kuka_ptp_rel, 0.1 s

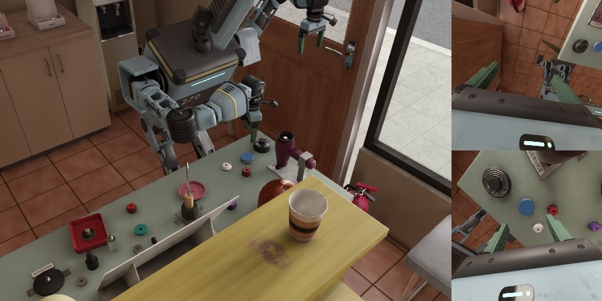R joints 122 12 -82 105 94 -97 -152, 415 16 943, 0 0 -100, 91 -42 0, 77. L joints 48 129 5 112 134 -97 20, 327 425 1156, 0 0 -100, 0 -100 0, 110. Torso joints 363. Base. Camera 1335 -890 1900, -59 50 -63, 64 77 2

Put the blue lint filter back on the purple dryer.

R: PTP_REL {A1 -1.28, A2 0.15, A3 -1.68, A4 0.31, A5 -1.72, A6 1.37, A7 -1.22}
L: PTP_REL {A1 0.02, A2 0.04, A3 0.04, A4 -0.03, A5 0.05, A6 -0.04, A7 0.00}
